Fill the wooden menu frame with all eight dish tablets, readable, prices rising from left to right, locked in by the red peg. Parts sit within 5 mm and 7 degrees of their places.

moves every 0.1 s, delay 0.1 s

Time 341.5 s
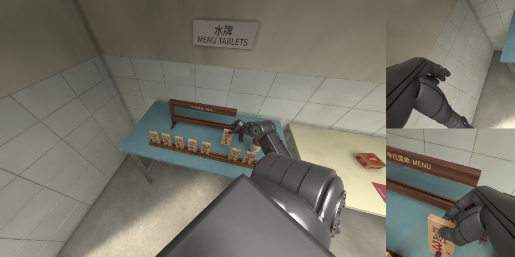C547 R559626371447584513523499597006t513527604i518546606m503546605r490545602l476542592e591611269 L394531266500600500562500421080t513510603i518411604m503410605r489410602l476412586e408501173 E461547

R557492537503497500500
R554500542503497500500
R544505548
R533508553502499500500t499512496m501498499
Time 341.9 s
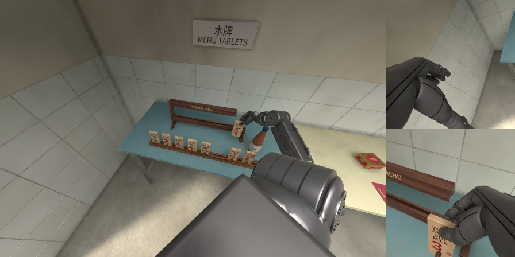C547 R575626384446583513520497598006t513527604i518546606m503546605r490545602l476542592e595605280 L394531266500600500562500421080t513510603i518411604m503410605r489410602l476412586e408501173 E461547

R522510550
R514510544
R508507532
R504505518
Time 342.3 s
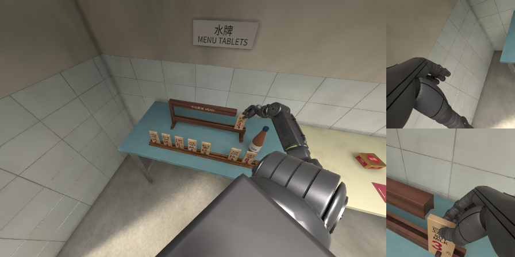C547 R580628398446583514519496598006t513527604i518546606m504546605r490545602l476542592e594600294 L394531266500600500562500421080t513510603i518411604m503410605r489410602l476412586e408501173 E461547

hold
hold
hold
hold
R498500500501501500500
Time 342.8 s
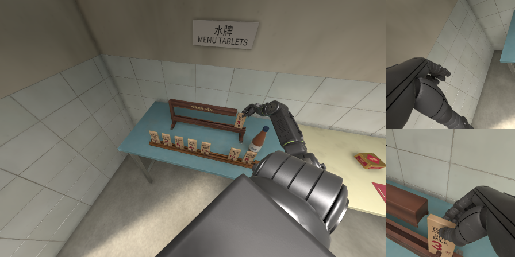C547 R580629399447583514520496598006t513527604i518546606m504546605r490545602l476542592e593600296 L394531266500600500562500421080t513510603i518411604m503410605r489410602l476412586e408501173 E461547

R497499499503502500500
R496499499
R497500499
R497502499501501500500
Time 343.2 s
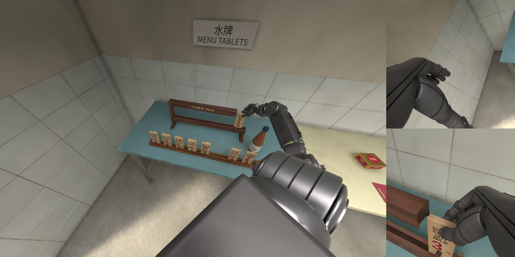C547 R580629399447583517521494598006t513527604i518546606m504546605r490545602l476542592e593601295 L394531266500600500562500421080t513510603i518411604m503410605r489410602l476412586e408501173 E461547

R498505500
R498507500
R499508500
R499508499
